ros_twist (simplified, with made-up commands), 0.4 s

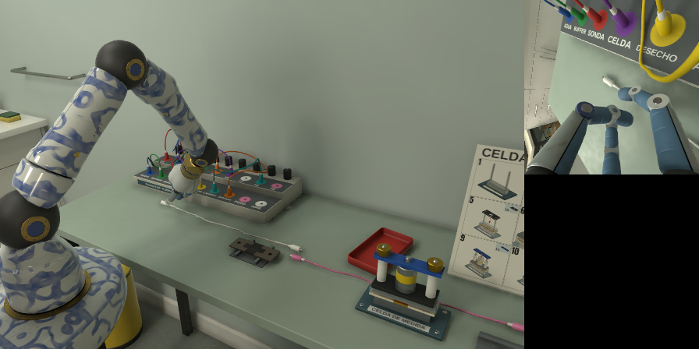R 533 120 54, 14 69 -71, -14 -70 -70, 24, tips 0 21 119, 16 10 146, -17 10 147. Base. Camera -262 -752 626, 75 52 -41, 55 -83 -5

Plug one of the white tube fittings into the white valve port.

twist: {linear: {x: -0.003, y: 0.000, z: -0.008}, angular: {x: 0.02, y: -0.01, z: 0.00}}
gripper: {position: 0.024}
thumb: {thumb_x: 0.000, thumb_y: 0.000, thumb_z: 0.000}
index: {index_x: 0.000, index_y: 0.000, index_z: 0.000}
middle: {middle_x: 0.000, middle_y: 0.000, middle_z: 0.000}
cmd_vel: {linear: {x: 0.000, y: 0.000}, angular: {z: 0.000}}
